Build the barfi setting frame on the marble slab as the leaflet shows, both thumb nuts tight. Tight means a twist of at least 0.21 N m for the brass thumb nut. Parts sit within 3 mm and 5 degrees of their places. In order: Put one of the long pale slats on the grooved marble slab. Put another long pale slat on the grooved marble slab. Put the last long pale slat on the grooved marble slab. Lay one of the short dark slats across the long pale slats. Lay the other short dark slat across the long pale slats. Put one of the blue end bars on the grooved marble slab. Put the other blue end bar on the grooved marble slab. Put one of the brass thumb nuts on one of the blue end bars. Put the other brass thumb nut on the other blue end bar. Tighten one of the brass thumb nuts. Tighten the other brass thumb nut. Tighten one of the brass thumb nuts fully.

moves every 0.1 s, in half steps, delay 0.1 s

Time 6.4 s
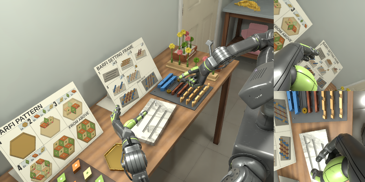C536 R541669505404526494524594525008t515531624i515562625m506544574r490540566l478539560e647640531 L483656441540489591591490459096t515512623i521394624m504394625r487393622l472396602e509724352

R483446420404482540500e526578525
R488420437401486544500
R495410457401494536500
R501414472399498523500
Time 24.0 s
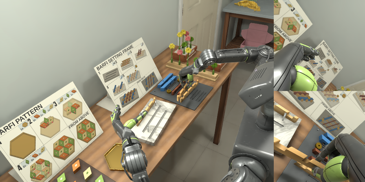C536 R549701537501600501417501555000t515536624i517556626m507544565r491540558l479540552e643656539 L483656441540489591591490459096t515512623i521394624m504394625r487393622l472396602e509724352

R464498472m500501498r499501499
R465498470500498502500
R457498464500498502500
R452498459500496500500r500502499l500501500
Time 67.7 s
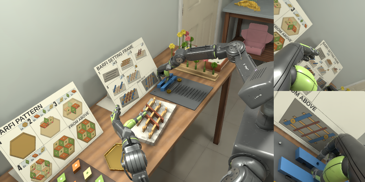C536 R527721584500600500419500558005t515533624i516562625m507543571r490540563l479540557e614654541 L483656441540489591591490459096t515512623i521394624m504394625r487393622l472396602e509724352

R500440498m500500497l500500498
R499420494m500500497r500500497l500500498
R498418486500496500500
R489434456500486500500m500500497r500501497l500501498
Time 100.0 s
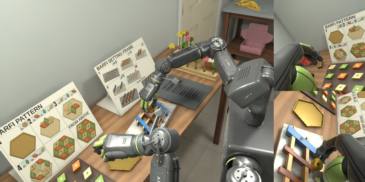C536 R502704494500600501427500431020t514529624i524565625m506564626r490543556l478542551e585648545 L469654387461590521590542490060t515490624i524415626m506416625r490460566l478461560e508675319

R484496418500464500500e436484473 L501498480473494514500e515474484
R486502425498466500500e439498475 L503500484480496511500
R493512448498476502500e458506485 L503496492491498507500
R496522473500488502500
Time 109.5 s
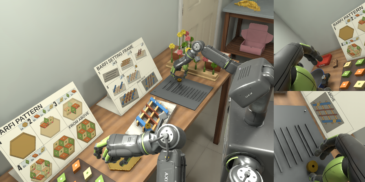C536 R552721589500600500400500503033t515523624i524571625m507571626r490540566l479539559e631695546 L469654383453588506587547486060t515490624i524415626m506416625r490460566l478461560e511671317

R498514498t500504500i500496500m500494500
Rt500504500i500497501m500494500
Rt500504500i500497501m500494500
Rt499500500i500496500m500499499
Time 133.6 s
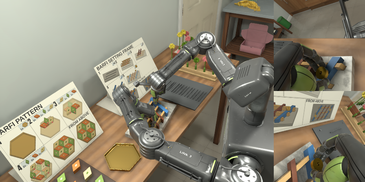C536 R511712526500600500493500600025t514527624i524566625m506567625r490543556l478542551e575636535 L498712478500600500404500472025t517473624i524433626m506434625r490458556l478458551e499671406

R504496499500396500500t501493500r500499504l500499503 L501496494500394500500t499506500i499494499r500503503l501502505e455486383
R504498499500396500500t501496500r500497505l501498506 L505496497500392498500t499503500i500495499m500497500r500501506l500501503
R504498501498396500500t501499500r500499506l500499504 L505496497500392498500i500498500r500501504l501502504e485452412
R504496501498402500500r500500504 L504496499502400498500r500500503l501502503e501424437
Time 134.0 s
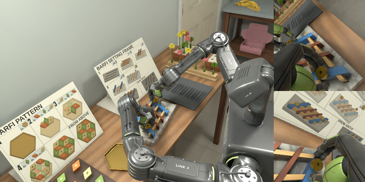C536 R512712526501600500425501566036t515521624i524572625m506572625r490540561l479540556e595644545 L498712478499600499451499413035t516478624i523427625m506429625r490460561l478460555e493664384

R502498500500414500500r500500504l500500502e568532518 L503496496502412498500i500501501r500500502l501502503
R502498500500422502500r500500502e548512504 L501498496500420498500r500500502l500500502
R500498500498426502500r500500502 L499498496500424500500r500500502l500500502
R500498500498428500500l500500502 L501498496502428500500r500500502
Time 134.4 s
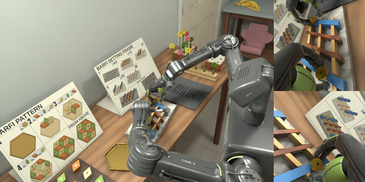C536 R512712526501600500401501512036t515522624i524572625m506572625r490540565l478540558e607649548 L498712477499600500510500401035t516478624i523428626m506429625r490460564l479461558e497645380

R502500500500430500500r500500501 L503498496500430500500r500500502
R500498500500430500500 L502498498500428500500e533456534
R500498498500428500500l501500501 L502498498500426500500l500499501e512494535
R498498498500424500500 L500498498500424500500
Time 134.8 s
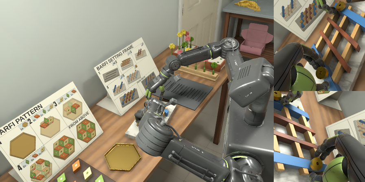C536 R512712527501600500408501461036t515522624i524572625m506572625r490540566l478539559e606654550 L498712477500600500559500419035t516478624i523428626m506429625r490460566l479461559e504635386

R498498498500416500500 L500496498500418500500
R500498498500406500500 L502496500500406502500e528498574
R501498496498398502500 L504498501500398502500e507540576
R499498496498394502500 L504500501500396502500e495576578
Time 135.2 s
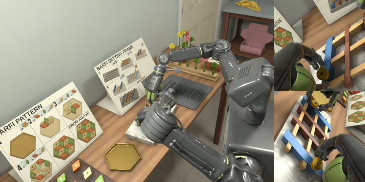C536 R511712527500600500453501412036t515522624i524572625m506572625r490540566l479539560e593655549 L498711478499600500596501474035t516478624i523428626m506429625r490460566l479461560e508637400

R499498496500394500500 L504500501500394500500e494596580
R501498496500394500500 L504498499500392500500e509590581
R501498496500410500500t500504500i500496500m500495500e417490465 L507500497498410500500t499496501i500506500m500504501
R503498496500446498500 L507500497498446500500
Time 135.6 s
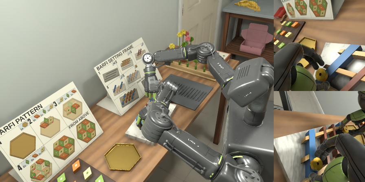C536 R511712527500600499530499404032t515523624i524570625m506570625r490540566l479539560e574655543 L498712478499600500587501550031t515476624i523431626m506430626r490460566l479461560e509653415

R503494496502476498500i500496500m500495500 L505498497500478500500i500506500m500505500
Rt500503500i500496500m500495500 L503498496500494498500t500495500i500506500m500506500
Ri500496500m500495500 Lt500494500i500501500m500506500
Rt500503500i500496500m500495500 Lt500494500m500506500
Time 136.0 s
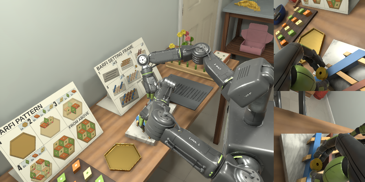C536 R511712527500600500535500406024t515526624i524566625m506565625r490540566l479539560e571654542 L498712478500600500584500555022t515472625i524434626m506435626r490460566l479461560e510654417

Rt500503500i500498500m500495500 L502500498500500500500t500498499i500503499m500502499
Ri500501500m500500499 Lt501493498i499507499m500504498r500500499l500500499
R502500500500506500500i499498500m500498499 L502500498500504500500t501487495i499511497m500507496r500500497l500500497
R502500500502542500500t500508498i499494498m500495497r500500498l500500498 L502498498500540500500t502482495i498512497m500509496l501500497
R504498501502582500500t501514496i499490497m499491497r500500497 L501498496500584498500r500500497e455506442
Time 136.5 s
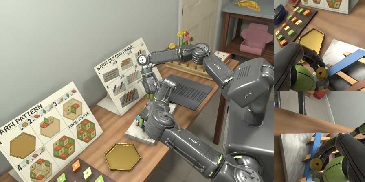C536 R511712527501600500530500405022t515528624i524566626m507564625r490540566l479539560e574654543 L498712478500600499586501551020t515470624i524435626m506436625r490460564l478461558e509653415

R504496501502604502500t502515495m499490496l501500497 L501496496500606498500t502483495r500500497l501499498
R502496500500610502500t503514496i498491498r500500497 L501498496502608498500t501485495i499510497m500507497l501500498e446520412
R504496499500608502500r500500497l501500498 L501498496502606500500t501483495i499511497m500507497r500500497l500500498
R504496499502606502500l500500498 L501496496502604500500r500500497l500500498
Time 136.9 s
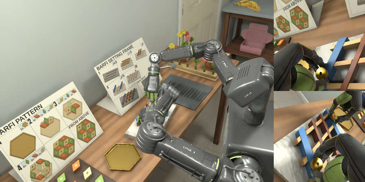C536 R511712527501600500457501410019t514530623i524565625m506563625r490540562l479539557e594654549 L498712478500600500597500477019t515470624i524436626m506437625r490460561l479460555e498657396

R504496499502598502500i499490497r500500497l500500498 L500496498500596500500l500500498
R502494498500588502500 L500496498500586498500r500499498l500499498
R502494498500582502500t503514496m500491497r500501497l500501498e533454483 L500496498500580498500
R503494496500574502500 L500496498502572498500t501485495i498509497r499499498l500499498
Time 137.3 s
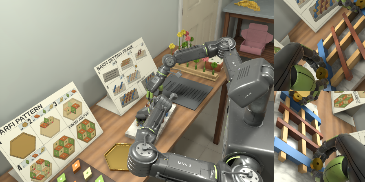C536 R511712527501600500409500459019t515530624i524564625m506562625r490540560l479540554e606648548 L498712478500600500560500420019t515471624i525436626m506437625r491460558l479460553e493663382

R505494497502568500500 L500496498502566500500t501483494i498510496r499499499
R505496497502564500500r500501498l500501498 L500496498502564500500t501485496i498509497m500506498
R503496496502562500500 L500496498502562500500t501488497i499507498m500504499r500498499l500499499
R503494496500560500500e471450467 L500496498502560500500
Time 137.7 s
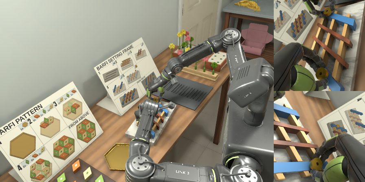C536 R511712527500600500400500507019t515529624i524564625m506562625r490541557l478541552e603631539 L498712478500600500515500401019t515471624i524436625m506437625r490459557l478459552e491669378

R503494496500560500500r499501499e477490492 L500496498500560500500
R501496494502564500500e472512507 L500496498500564500500m500505498e502518523
R501496494502576500500e453508502 L500496498500576500500t500486496i498509498m500506498
R501496494502588500500e433498491 L500498498500588500500t501483495i498510497m500507497
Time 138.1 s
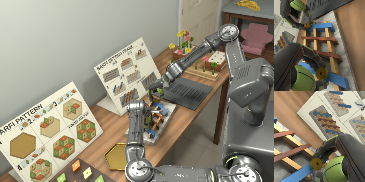C536 R512712527500600499414501552019t515529624i524564625m506562625r490542556l478541551e597631538 L498712478500600500469500405020t516471624i525436626m506437625r490457556l478458551e491674382

R499496494502598500500e417510490 L500498498502598500500t501482494
R497496493500604500500e409530497 L500498498502606500500
R497496493500606502500e407526486 L502498500500608500500e543476615
R497496495500604500500e412524479 L502500500498604500500t500483495i498511497e560454622
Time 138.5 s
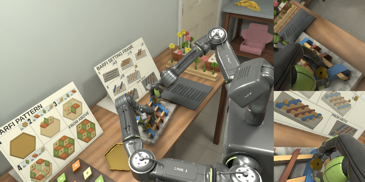C536 R512712527500600499472501596019t514529624i524564625m506562625r490542556l478541551e578635536 L498712478501600501413501451019t516471624i524436626m506438625r490457556l478458551e497675402

R497496493500576500500t502508498i499496499m500496498e438522483 L502498498500576502500t499491498i499505499m500503499
Rt501500500i500501500m500499500 Lt499500500i500499500m500499500
R499496496500482500500t501498500i500503500m500502500 L501498496498484502500t499502500i500498500m500497500
R499496496500436500500t501496500i500504500m500504500 L501498496498436502500t499504500i500496500m500495500e458496426
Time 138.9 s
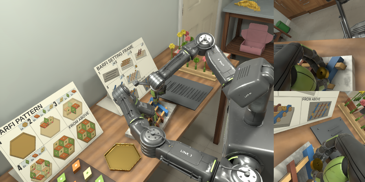C536 R512712526500600500513500599021t513528624i524565626m506563626r490542556l478541551e572637534 L498712478501600501401501490021t517472625i524434626m506437625r490457556l478458551e502671411

R501496496498406498500t501493500i500507500m500509499r500499502l500499502 L499498494498406502500t499507499i500492499m500491500r500501502l500501502
R503496496498396498500t501493500m500509499r501497503l500499504 L501498492498396502500i499494499r500501504l500501503
R504496499500394500500t501497500r500499506l500499503e601550552 L503498494500394500500t500504500r500503505l501502506e469474395
R506498501500396500500m500502500r500499504l501499505 L503498496500394500500t500501500r500501506l500501504
